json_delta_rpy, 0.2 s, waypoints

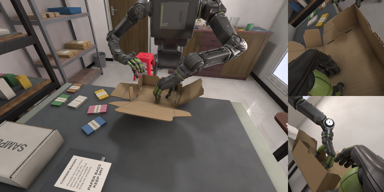R 389 -152 85, 48 57 -66, 41 52 75, 68, tips 15 5 125, 21 88 126, 4 89 125, -13 89 122, -28 91 108. L 506 4 25, 1 -1 -100, -16 99 -2, 24, tips 15 -30 123, 21 -68 124, 4 -71 125, -13 -73 122, -28 -75 109. Base. Camera 1048 18 437, -78 -17 -61, -21 98 -1

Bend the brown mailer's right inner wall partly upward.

{"right": {"position": {"x": 29.8, "y": -93.3, "z": -4.3}, "rotation": {"roll": 0.9, "pitch": -0.8, "yaw": 3.8}, "thumb": {"thumb_x": -0.3, "thumb_y": -0.1, "thumb_z": 0.1}, "index": {"index_x": 0.0, "index_y": 0.2, "index_z": 0.0}, "middle": {"middle_x": 0.0, "middle_y": 0.2, "middle_z": 0.0}, "ring": {"ring_x": 0.0, "ring_y": -0.2, "ring_z": 0.0}, "little": {"little_x": 0.0, "little_y": -0.1, "little_z": 0.0}}, "left": {"position": {"x": -2.5, "y": 2.9, "z": -10.4}, "rotation": {"roll": 0.5, "pitch": 0.5, "yaw": -0.1}, "grip": 0.36, "thumb": {"thumb_x": 0.0, "thumb_y": 7.3, "thumb_z": 1.8}, "index": {"index_x": 0.1, "index_y": -3.3, "index_z": 1.0}, "middle": {"middle_x": 0.0, "middle_y": -1.5, "middle_z": 0.8}, "ring": {"ring_x": 0.0, "ring_y": 0.1, "ring_z": 0.0}, "little": {"little_x": 0.0, "little_y": 0.2, "little_z": 0.1}}}
